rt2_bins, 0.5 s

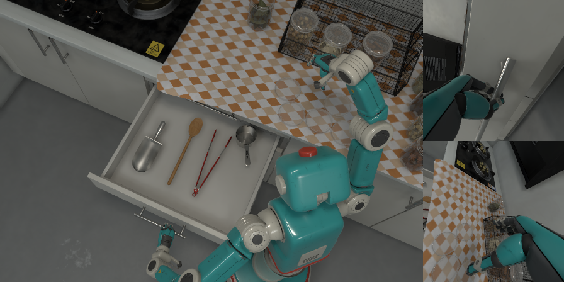R 367 -127 552, 0 0 -100, 100 0 0, 63, tips 10 -8 81, 14 69 82, 3 70 83, -8 70 80, -19 69 68. L 219 367 29, 56 -8 -83, -62 63 -47, 0, tips 11 -28 81, 14 -36 83, 6 -36 83, -8 -41 81, -18 -34 72. Camera -41 340 1417, 35 -15 -92, -35 -94 2

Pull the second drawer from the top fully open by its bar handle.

0 128 128 128 128 128 128 0 128 128 128 128 128 128 128 128 128 128 128 128 128 128 128 128 128 128 128 128 128 255 128 128 128 128 128 128 128 128 128 128 128 128 128 128 128
